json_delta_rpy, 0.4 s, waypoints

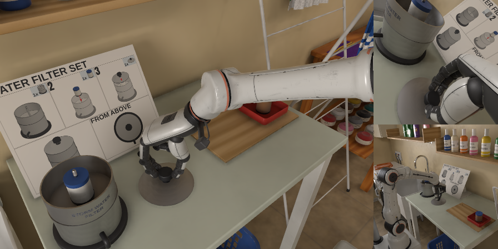R 573 171 50, 0 -1 -100, 83 55 0, 32, tips 21 39 176, 34 93 178, 9 93 178, -14 57 91, -30 56 83. Camera 119 478 630, 60 -51 -62, -65 -76 -1

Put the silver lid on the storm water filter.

{"arm": {"position": {"x": 0.9, "y": -0.2, "z": 22.0}, "rotation": {"roll": 0.1, "pitch": -0.2, "yaw": -0.1}, "grip": 0.13, "thumb": {"thumb_x": 3.0, "thumb_y": 27.4, "thumb_z": -8.2}, "index": {"index_x": -2.1, "index_y": -15.1, "index_z": -4.1}, "middle": {"middle_x": -0.9, "middle_y": -13.4, "middle_z": -5.0}, "ring": {"ring_x": 0.1, "ring_y": 0.4, "ring_z": -6.4}, "little": {"little_x": 1.1, "little_y": 1.0, "little_z": -4.8}}}
